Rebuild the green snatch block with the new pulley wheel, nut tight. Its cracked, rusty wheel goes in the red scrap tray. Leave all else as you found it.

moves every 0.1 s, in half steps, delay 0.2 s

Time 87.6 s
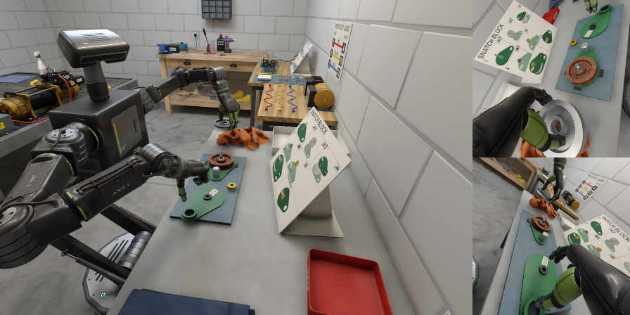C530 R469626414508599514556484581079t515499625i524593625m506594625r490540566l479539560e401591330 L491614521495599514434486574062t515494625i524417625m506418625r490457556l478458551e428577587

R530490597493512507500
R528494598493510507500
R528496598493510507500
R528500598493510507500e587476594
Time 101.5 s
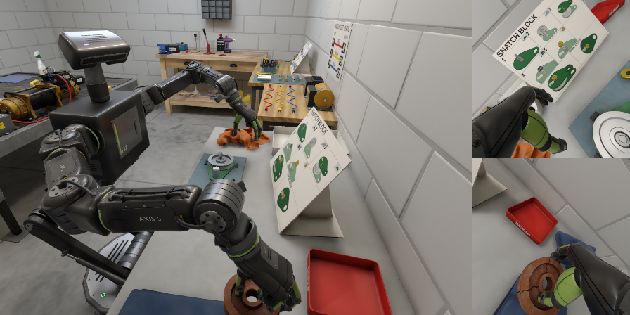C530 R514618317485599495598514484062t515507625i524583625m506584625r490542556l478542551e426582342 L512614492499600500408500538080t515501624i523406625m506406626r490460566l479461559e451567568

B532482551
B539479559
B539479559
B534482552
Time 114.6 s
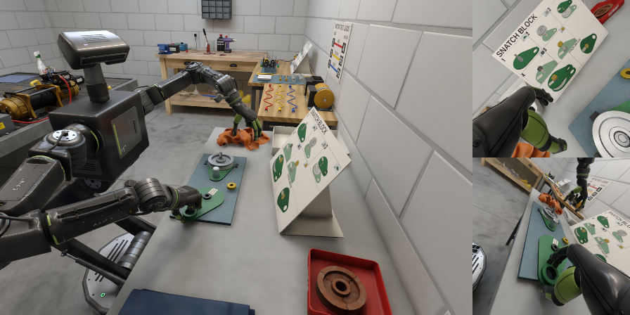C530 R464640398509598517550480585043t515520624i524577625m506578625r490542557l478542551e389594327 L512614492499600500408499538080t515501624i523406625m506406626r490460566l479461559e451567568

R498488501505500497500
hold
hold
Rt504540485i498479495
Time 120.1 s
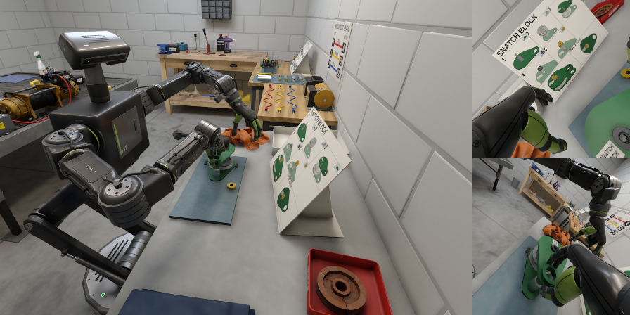C530 R482623452503598521515479597043t516519624i524576625m506577625r490543556l478542551e441592355 L512614492499600500408500538080t515501624i523406625m506406626r490460566l479461559e451567568

R497510499
R496510498
hold
hold
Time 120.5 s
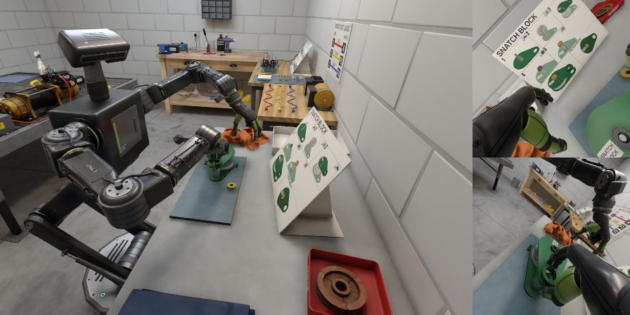C530 R482627452503598521515479597043t515518624i524576625m506577625r490543556l478542551e441593355 L512615492499600500408499539080t515501624i523406625m506406626r490460566l479461559e451566568

hold
R497502499
R497512499
R497518499
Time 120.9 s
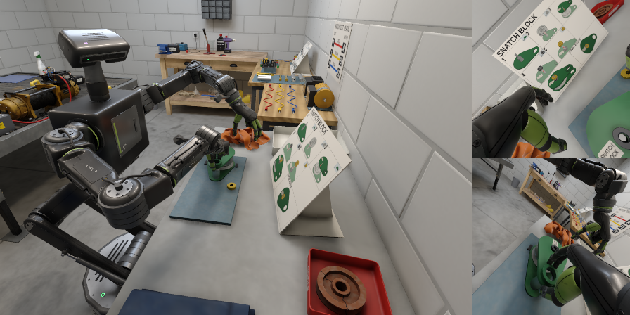C530 R482627452503598521515479597043t515519624i524576625m506577625r490543556l478542551e441593355 L512614492499600500408500539080t515501624i523406625m506406626r490460566l479461559e451566568

R499516498
R499516498
R497514499
R497508499
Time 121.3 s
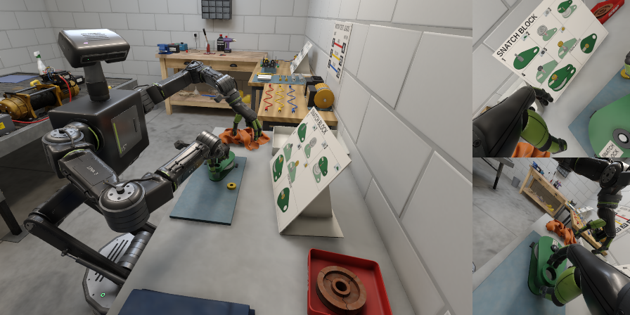C530 R482632452503598521515479597043t516519624i524576625m506577625r490543556l478542551e441596355 L512614492499600500408500538080t515501624i523406625m506406626r490460566l479461559e451566568

Rt502541486
hold
hold
R499496498500500500500t501522495i499490498m500487496
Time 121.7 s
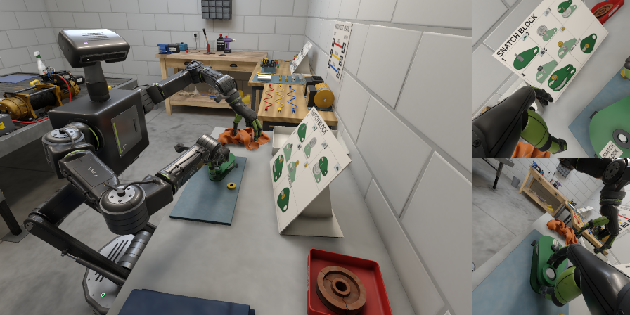C530 R482634452503598521515478597043t515518624i524576625m506577625r490543556l478542551e441597355 L512614492499600500408500539080t515501624i523406625m506406626r490460566l479461559e451566568

Rt501500500i500501500m500500501
R497494499t500498500i500502500m500502500
Rt500497500i500504500m500504500
Rt500489499i500510500m500510499r500499502l500499501
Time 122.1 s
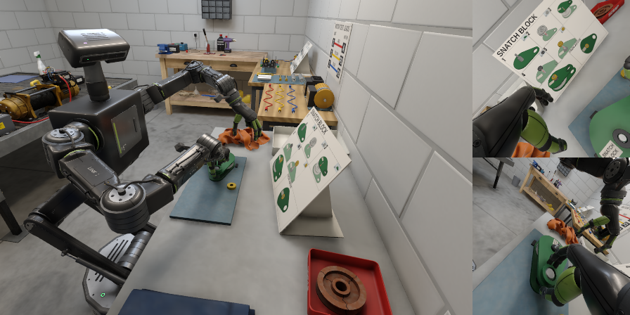C530 R482634452503598520515479597046t516516624i524577625m506578626r490543556l478542551e441597355 L512614492499600500408500539080t515501624i523406625m506406626r490460566l479461559e451566568

Rt500488499r500500504l501497503
Rt500493500i500504500m500504500r500499504l501498505
R499498498t500499500r500497504l500499503
Rt500502501r500498504l500500502
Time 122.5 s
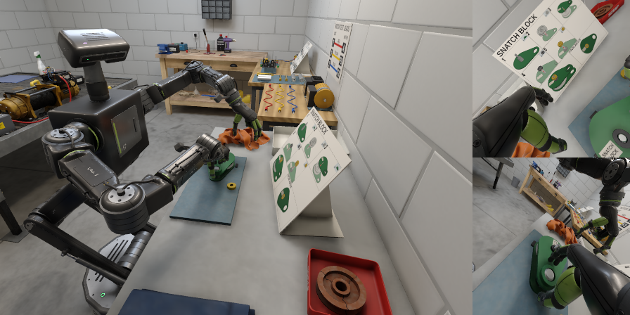C530 R482633452503598521515479597064t515507624i524586625m506587625r490542558l478540552e441597355 L512614492499600500408500539080t515501624i523406625m506406626r490460566l479461559e451566568

Rr500499505l500500502
Rr500501503
Rt500501500r500500502l501500502
R497494499r500500501 L497496495t500494500i500506500m500505500
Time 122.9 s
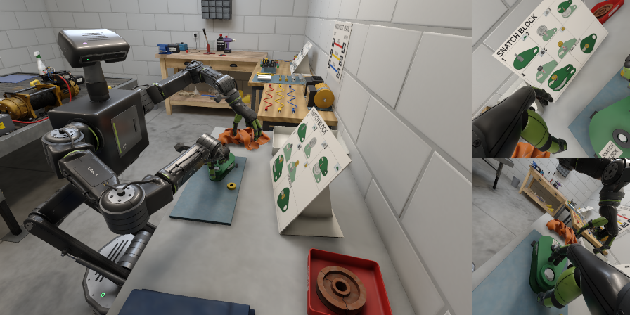C530 R482633452503598521515478597065t515507625i524586625m506587625r490540564l478539557e441597355 L512614492499600500408500539080t515501624i523406625m506406626r490460566l479461559e451566568

R497472499l500500502 L490496473500494500500t500488500i500512500m500511500
R499446494500502500500t500497500i500503500m500503500 L483496447500488500500t500488500i500511500m500512500
R503432470502508499500l500500501 L479496421502484499500t500495500i500501500m500502499
R507434439506516499500e465470458 L474498405502480499500t501478497i499510499m500510498r500500498l500500499e545466420
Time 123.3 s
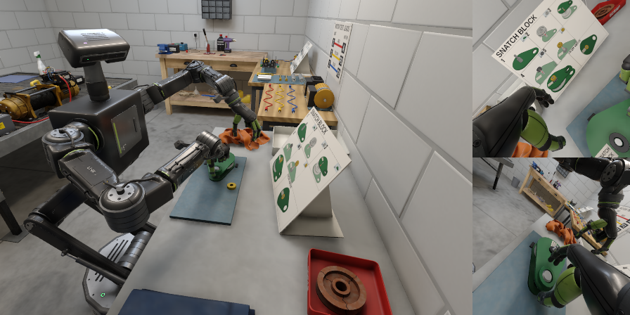C530 R482630452503598521515479597064t515507625i524586625m506587625r490540566l479539559e441596355 L511614488499600499407499536063t515493624i523415626m506414626r490460566l479461559e452566567

R511450415508522497500e445480445 L472496398502478499500t500496500i500504500m500504500r500500501l500500501e543462407
R512466403508526497500e434494440 L472496398501478497500t501482497i500511499m500512498r500500499l500500499e539466400
R515474399510528496500e430500445 L473496399499478498500t500507501i501498500m500499501r500500501l500500501e533472394
R516476401510528496500e430502452 L472496402500478500500
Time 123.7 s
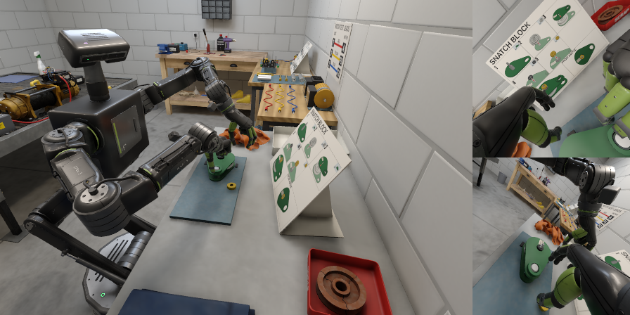C530 R485618438508597524527474593069t515505625i524589625m506589625r490540566l478539559e434590347 L506614468500600500402500522042t515480624i523422625m506422625r490460565l479461559e461559550

R516476401508528497500e431498458 L472498402500478500500
R516474401508528497500 L473506404499478498500
R518472400508530495500 L479532424499482498500
R517474402508530495500 L484556448500488500500t500501500
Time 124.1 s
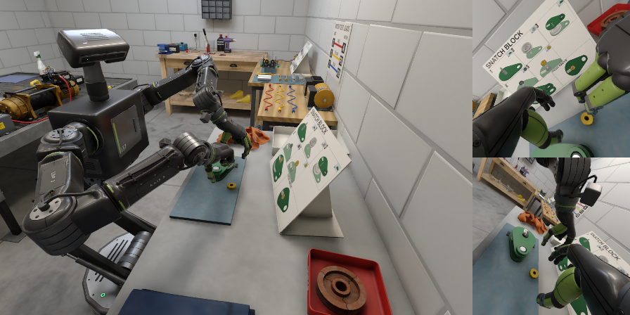C530 R489613416516595529545467583069t515505625i524589625m506589625r490540566l479539559e418590336 L500614446500600500400500505048t515484624i524421625m506421625r490460566l478461560e467553527

R516476405506528494500 L492560476
R516474405506528494500 L497546495
R516472405506528494500 L498524504
R514474409506528494500e458492489
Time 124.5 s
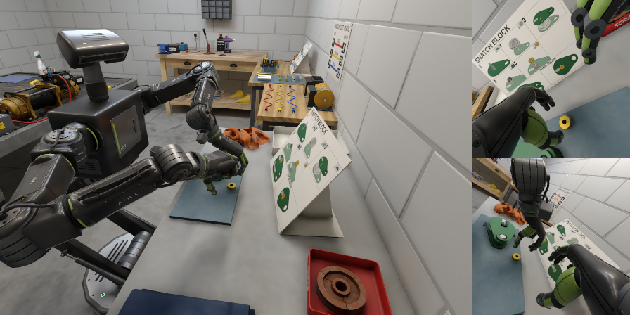C530 R493607394526592530561461569069t515505625i524589625m506589625r490540566l479539559e405590330 L498625436500600501400500497049t515485624i524421625m506421625r490460566l478461560e470558511

R511480423504522495500e464492492
R509484443502516496500 L498498501
R505490471501510497500
hold
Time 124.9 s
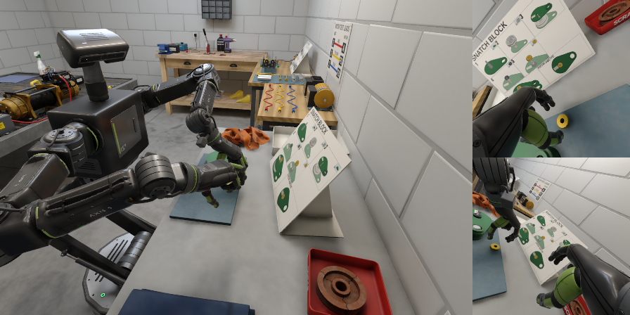C530 R496603375535590528571456555069t515505625i524589625m506589625r490540566l479539559e396589328 L497627436500600500400500498049t515485624i524421625m506421625r490460566l478461560e471560510

hold
hold
hold
hold
R498498504
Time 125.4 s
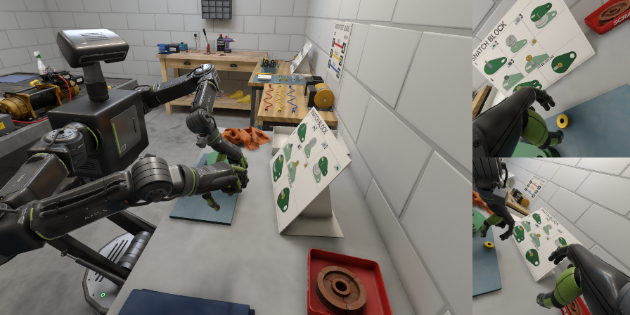C530 R497602373537589527572455553069t515505625i524589625m506589625r490540566l479539559e394589328 L498627436500600500400500498049t515485624i524421625m506421625r490460566l478461560e471560510

R499498506
R499498506
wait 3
L502518503t500497500i500501500m500502500e501506494
L505540504500498500500t500491499i500504500m500504499r500500498l501500498e505516492
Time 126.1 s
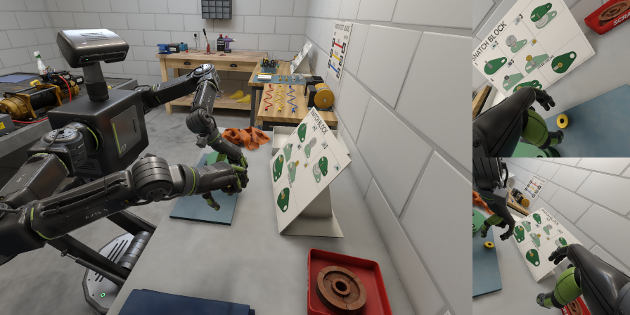C530 R497602373536589527572455553069t515505625i524589625m506589625r490540566l479539559e394589328 L498627436500600500400500498049t515485624i524421625m506421625r490460566l478461560e471560510

L503544505t500496499i500502500m500502499r499500500l501500500
L502538503t500502500m500499500r500500501
L499532503r500500501l500500501
L498528501
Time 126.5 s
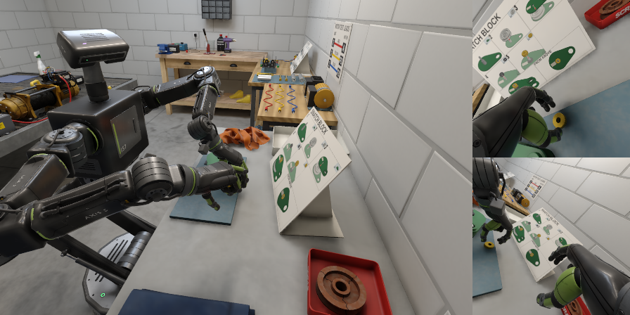C530 R497602373536589527572455553069t515505625i524589625m506589625r490540566l479539559e394589328 L498634436500600500400500497041t515479624i524423625m506424625r490460565l479461559e471562509

L498514501
L498504501
hold
Lt500488500i500511500m500512500
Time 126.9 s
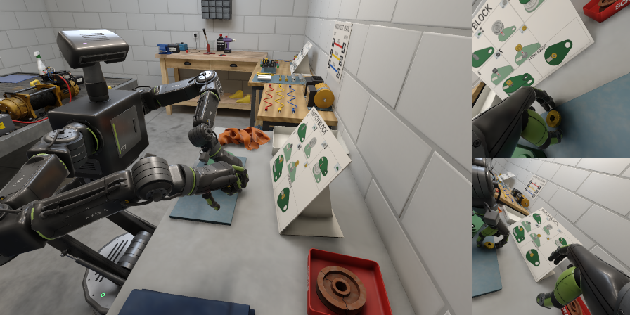C530 R497602373537589527572455553069t515505625i524589625m506589625r490540566l479539559e394589328 L499640436500600501400500497046t515484624i524423625m506422625r490460566l479461560e473566508

hold
Lt500488500i500512500m500512500
Lt500497500i500505500m500502500
Li499500500m500502499
